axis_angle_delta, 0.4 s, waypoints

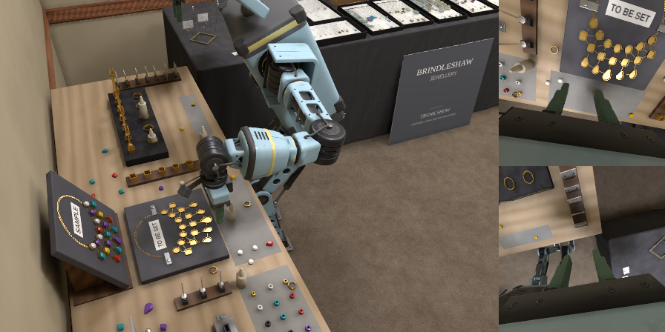R 350 -310 279, 1 1 -100, 15 -99 -1, 40. L 347 624 136, -2 0 -100, 16 -99 0, 48. Base. Camera 439 1396 1033, -17 -71 -68, -98 21 2

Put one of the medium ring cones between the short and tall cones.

right position: 0.0 0.0 0.0; rotation: -0.26 0.95 0.15 0.1
left position: -4.6 15.0 -2.2; rotation: 0.57 -0.82 0.03 0.7; gripper: 4.8
base: 0.0 0.0 0.0
